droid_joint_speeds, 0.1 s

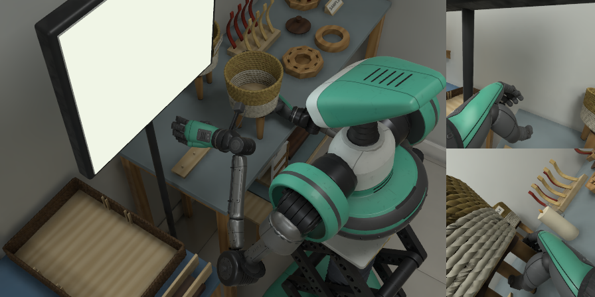R joints -7 10 -2 101 131 -17 -31, 525 -152 90, 57 82 10, 82 -57 8, 62, tips 15 9 124, 21 86 126, 4 86 125, -12 86 122, -28 88 109. L joints 20 29 -29 136 160 79 -83, 519 138 246, 75 -35 -57, -60 -72 -35, 57, tips 15 -11 124, 22 -82 126, 4 -83 125, -12 -83 121, -28 -86 109. Torso joints 275. Base. Camera -351 832 1506, 45 -43 -78, -72 -69 -4

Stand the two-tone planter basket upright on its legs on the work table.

[-0.33, 0.26, 0.22, 0.25, 0.27, -0.11, 0.02, 0.34, 0.000, 0.000, 0.000, 0.000, 0.000, 0.000, 0.000, 0.000, 0.000, 0.000, 0.000, 0.000, 0.000, 0.000, 0.000, 0.00, 0.00, 0.00, 0.00, 0.00, 0.00, 0.00, 0.41, 0.000, 0.000, 0.000, 0.000, 0.000, 0.000, 0.000, 0.000, 0.000, 0.000, 0.000, 0.000, 0.000, 0.000, 0.000, -0.001, 0.000, 0.000, 0.00]
